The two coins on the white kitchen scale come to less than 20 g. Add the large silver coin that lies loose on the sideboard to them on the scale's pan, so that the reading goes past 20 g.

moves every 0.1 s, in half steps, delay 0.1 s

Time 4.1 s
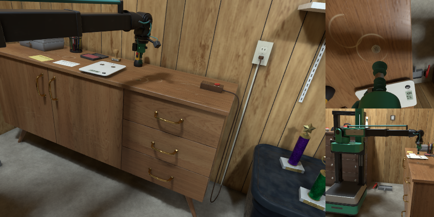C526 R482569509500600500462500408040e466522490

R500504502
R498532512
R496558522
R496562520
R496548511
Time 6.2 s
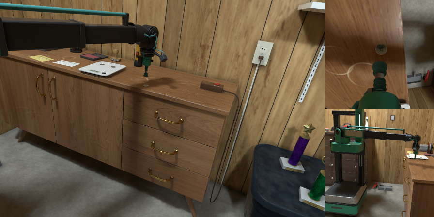C526 R490581497500600500462500408040e473532479

R511512486
R509508487
hold
hold
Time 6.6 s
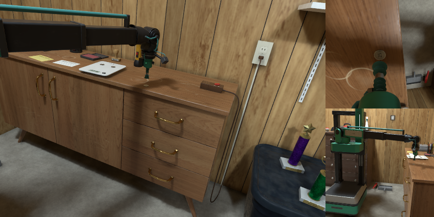C526 R492582495500600500462500408040e475534477

R500500500
R500504500
R500522500
R500540500
R502540500
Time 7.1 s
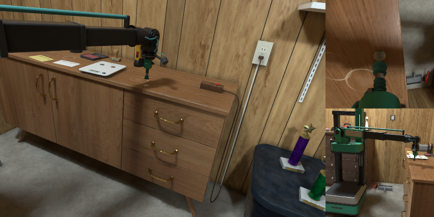C526 R492584495500600500462500408040e475535477

R500530500
R500518498
R500512500
R500508500
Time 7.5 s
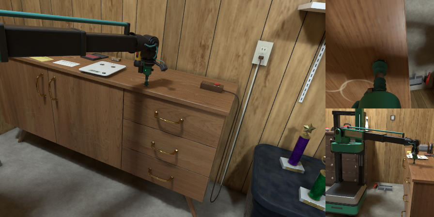C526 R492591495500600500462500408040e475541477

R500506500
hold
R500502500500500500460
hold
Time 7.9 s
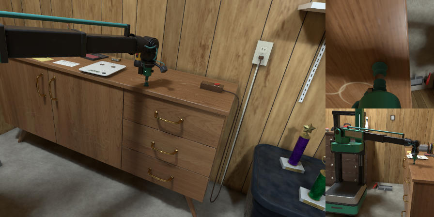C526 R492592495500600500462500408040e475542477

hold
hold
hold
hold
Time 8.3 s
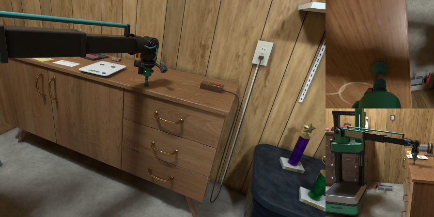C526 R492592495500600500462500408000e475542477

hold
hold
R498486502
R493470505
R476454518
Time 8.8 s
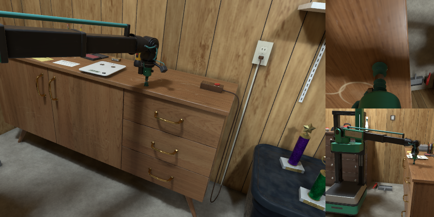C526 R492591495500600500462500408000e475542477

R459448531
R440450545
R428458555
R420468562
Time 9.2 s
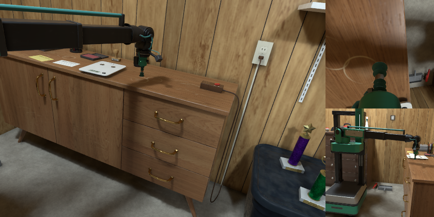C526 R484581502500600500462500408000e467533483

R418478563
R414486564
R414490564
R416494565
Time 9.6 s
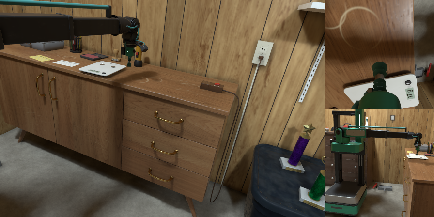C526 R466576516500600500462500408000e451528495

R416500565
R416508565
R418514563
R428520555
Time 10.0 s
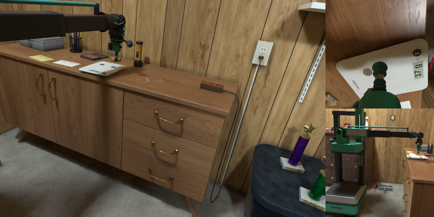C526 R447576530500600500462500408000e435528508

R440526547
R459530533
R478530516
R491516504
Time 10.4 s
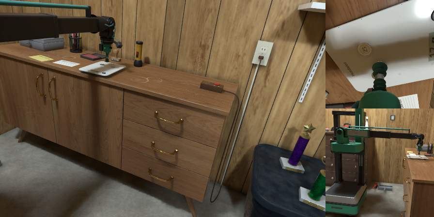C526 R434581540500600500462500408000e424533518

R498504502
hold
hold
R500510500
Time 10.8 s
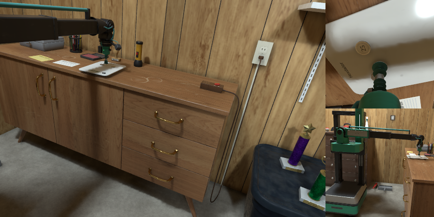C526 R433584541500600500462500408000e423535518

R500520500
R500520500
R500512500
R500506500
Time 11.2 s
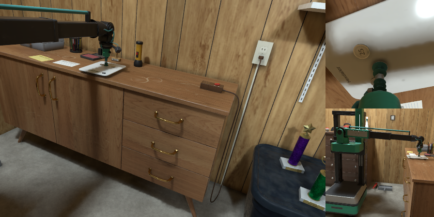C526 R433587541500600500462500408000e423537518

R500504500
hold
R500502500
hold
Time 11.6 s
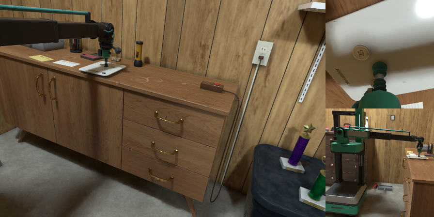C526 R433588541500600500462500408000e423538519

hold
R500502500500500500530
hold
hold
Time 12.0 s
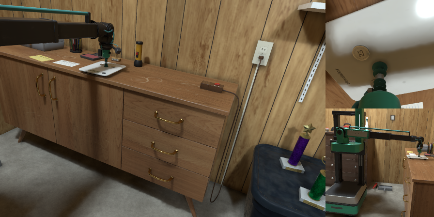C526 R433588541500600500462500408000e423538519

hold
hold
hold
R500492498
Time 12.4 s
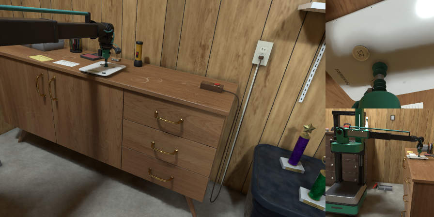C526 R433588541500600500462500408040e423538519

R500478498
R497458493
R494438489
R490422478
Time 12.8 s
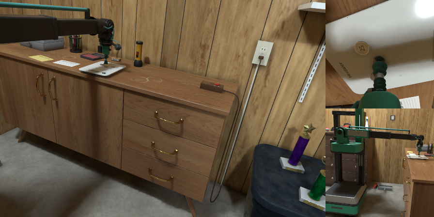C526 R433582540500600500462500408040e423534518

R485416464
R482424458
R482442460
R487464471
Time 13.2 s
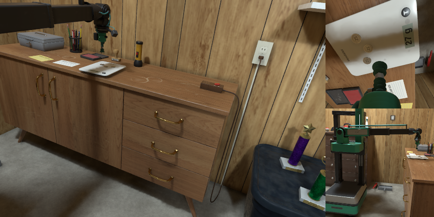C526 R430565533500600500462500408040e419519511

R494484487
R498496498
hold
hold
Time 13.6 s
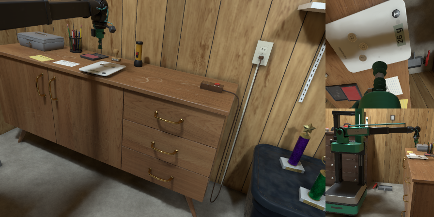C526 R428562530500600500462500408040e418515507

hold
hold
hold
hold
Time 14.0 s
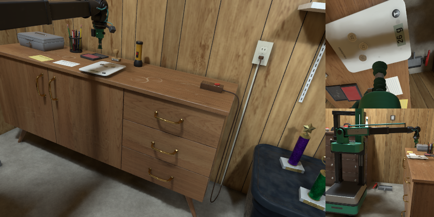C526 R428562530500600500462500408040e418515508

hold
hold
hold
hold
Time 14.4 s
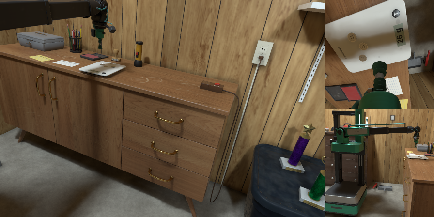C526 R428562530500600500462500408040e418515508

done
